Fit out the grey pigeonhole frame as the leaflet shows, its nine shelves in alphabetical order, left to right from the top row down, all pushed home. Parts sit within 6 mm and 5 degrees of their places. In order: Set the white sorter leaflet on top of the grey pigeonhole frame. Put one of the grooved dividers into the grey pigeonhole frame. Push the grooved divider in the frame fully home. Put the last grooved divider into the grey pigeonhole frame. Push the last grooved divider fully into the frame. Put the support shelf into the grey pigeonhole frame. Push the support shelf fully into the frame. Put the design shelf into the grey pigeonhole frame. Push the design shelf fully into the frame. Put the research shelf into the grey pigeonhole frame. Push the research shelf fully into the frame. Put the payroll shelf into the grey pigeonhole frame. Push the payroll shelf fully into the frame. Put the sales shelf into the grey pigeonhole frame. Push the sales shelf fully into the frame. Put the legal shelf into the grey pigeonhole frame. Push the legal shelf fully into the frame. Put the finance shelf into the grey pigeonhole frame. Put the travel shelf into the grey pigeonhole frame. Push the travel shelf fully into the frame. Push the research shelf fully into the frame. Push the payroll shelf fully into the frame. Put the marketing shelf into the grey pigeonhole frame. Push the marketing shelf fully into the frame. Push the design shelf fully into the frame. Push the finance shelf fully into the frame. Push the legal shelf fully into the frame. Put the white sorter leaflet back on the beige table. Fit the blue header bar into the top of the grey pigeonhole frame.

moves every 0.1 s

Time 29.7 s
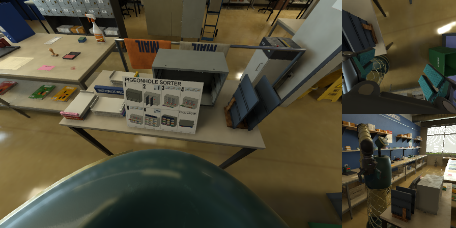C553 R670556318501600501579500439112e588457240 E537553

hold
E510500
E535500
E568500
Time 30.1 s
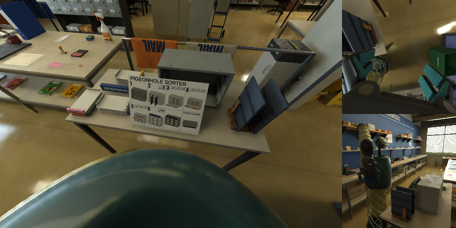C553 R677556304501600501574500433112e589457233 E542553

E599499
E619499
E622499
E608499
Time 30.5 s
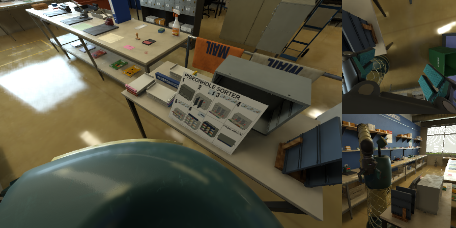C553 R691556212501600500533500406112e579457191 E570553

E578500
hold
hold
hold
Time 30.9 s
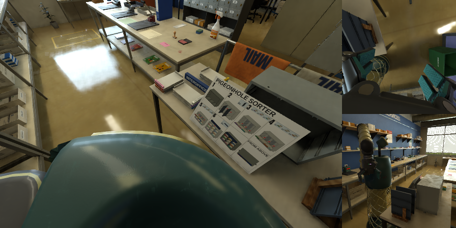C553 R683556174501600500514500401112e570457176 E582553

hold
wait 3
R500498500
R500494500e500494500
R500487501e500487500
